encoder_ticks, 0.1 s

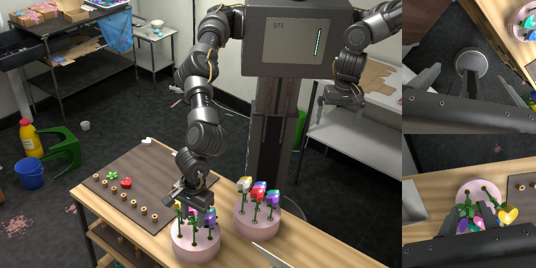R joints 91 12 -127 36 -67 30 -30, 686 -308 178, 0 0 -100, -50 -87 0, 42. L joints 128 14 -121 136 -51 12 -153, 364 131 321, 0 0 -100, 0 -100 0, 110. Torso joints 889. Camera 1430 -232 1043, -80 -6 -60, -7 100 0
3089,2189,599,2461,1284,2388,1702,42,3503,2209,676,3599,1472,2189,302,110,889

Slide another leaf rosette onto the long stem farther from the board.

3086,2182,590,2449,1284,2398,1699,39,3503,2209,676,3599,1472,2189,302,110,889
